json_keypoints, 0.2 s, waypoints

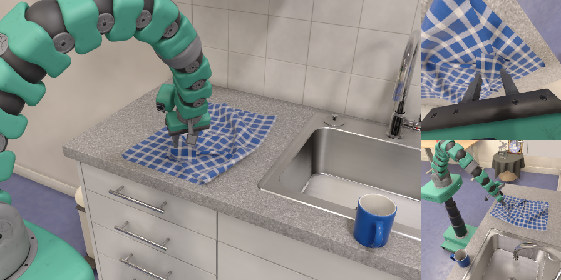R 638 -27 67, 29 34 -90, -76 65 0, 41. Camera -257 -625 713, 74 43 -51, 49 -87 -1
{"arm": {"points": [603.5, -67.7, 174.7, 661.3, -46.8, 67.2, 614.8, -7.3, 67.2]}}

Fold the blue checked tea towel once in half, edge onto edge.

{"arm": {"points": [604.2, -59.3, 167.9, 659.1, -48.5, 57.9, 620.6, -5.2, 58.2]}}
